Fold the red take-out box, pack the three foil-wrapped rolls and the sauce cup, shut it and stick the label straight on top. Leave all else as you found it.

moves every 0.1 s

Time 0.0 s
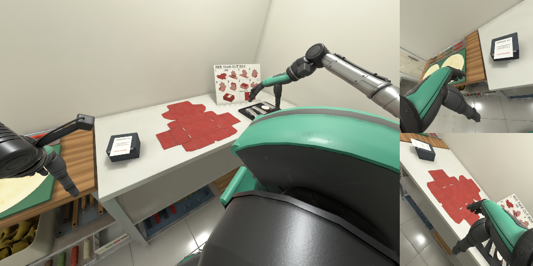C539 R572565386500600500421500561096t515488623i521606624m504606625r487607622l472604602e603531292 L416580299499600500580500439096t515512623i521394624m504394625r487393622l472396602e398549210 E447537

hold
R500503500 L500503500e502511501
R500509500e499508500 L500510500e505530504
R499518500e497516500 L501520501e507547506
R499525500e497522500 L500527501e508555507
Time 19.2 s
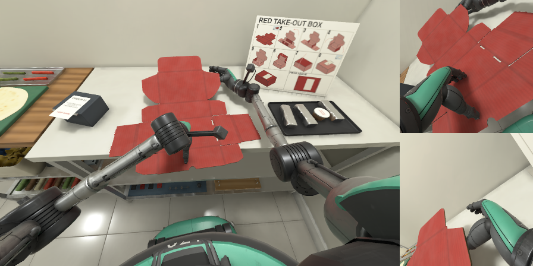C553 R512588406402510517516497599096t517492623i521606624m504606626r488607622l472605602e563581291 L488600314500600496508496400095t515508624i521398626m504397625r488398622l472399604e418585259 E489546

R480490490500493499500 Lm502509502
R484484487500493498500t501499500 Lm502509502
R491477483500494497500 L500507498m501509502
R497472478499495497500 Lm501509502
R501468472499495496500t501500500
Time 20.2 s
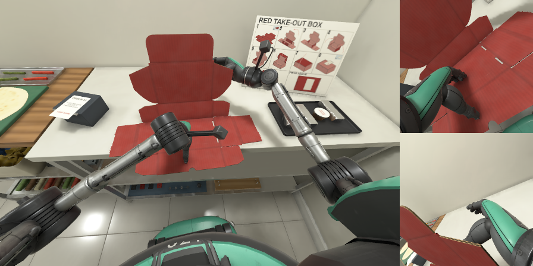C553 R509566375403522497497497600096t516494624i521606624m504606626r488607622l472605602e586582279 L488600314500600496507496400093t515508624i521398626m505402626r488398622l472399604e418585259 E489546

R504495451499493496500t500498499 Lm500504501
R504501450499493496500 Lm500503502
R504509450499494496500t500499500 Lm500502502
R504514453499494497500 Lm500501502
R504519459500495497500 Lm500500501
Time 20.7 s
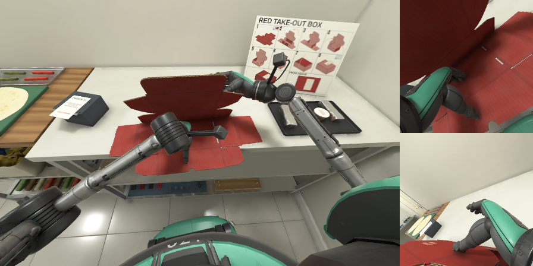C553 R511569350405529487487499599096t517494624i521606624m504606626r488607622l472605602e600581264 L488600314500600496507496400093t515508624i521398626m505402626r488398622l472399604e418585259 E489546

R504521466500497497500 Lm499500501
R503519474500498498500t499498499 Lm499499501
R502514482500499499500t498498499
R501508491500499499500t497497499 Lm499498501
R500503499t496497499
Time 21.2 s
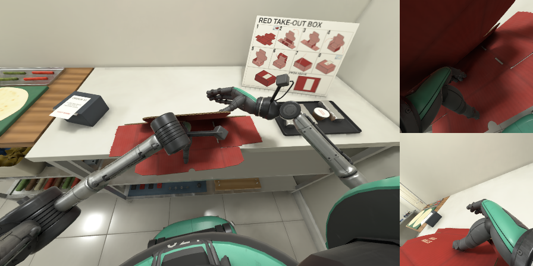C553 R512576340406531486485500599093t519498624i521606624m504606626r488607622l472605602e604581252 L488600314500600495507495400093t515508624i521398626m504401625r488398622l472399604e418585259 E489546

R498493513500500500500 Lm499497501
R496483528500501501500t495496499
R495477544501503502500t496497499 Lm500497501
R494477554t497499500 Lm500497501
R493482560501503501500t498499500 Lm500496501
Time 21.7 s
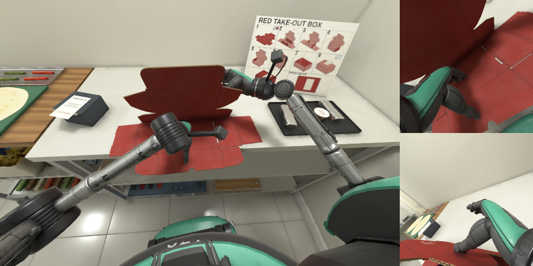C553 R510567358405530488487499599096t514494623i521606624m504606626r488607622l472605602e599581266 L488600313500600495507495400093t515508624i521398626m504401625r488398622l472399604e418585259 E489546

R493489562501504500500
R496498560501504500500t500499500 Lm499495501
R501504555501504500500t501503501i500495501m500495499r500495500l500496502
R515506544t501501501
R531505532501503500500t502499501i500497501m500496500 L499507500t500502500i500499500m499492501r500498500l500499499
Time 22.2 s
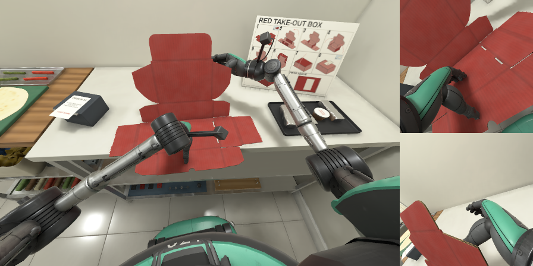C553 R512567384405529492491497600092t514495624i521601625m504602625r488602622l473598605e585578285 L488600313500600495507495400093t515508624i521398626m504401626r488398622l472399604e419585259 E489546

R546502520501502499500 L498503500501499500500t500504499i500496499m499488500r500495500l500497498
R553498511501499498500t501498500 L496499500505499500500m499486500
R554495503501495494500 L495494500509499501500i500497499m500489498
R550493497503490490500 L494488499512500501500m501500499
R543493491504485486500 L495486498514500501500m501505500
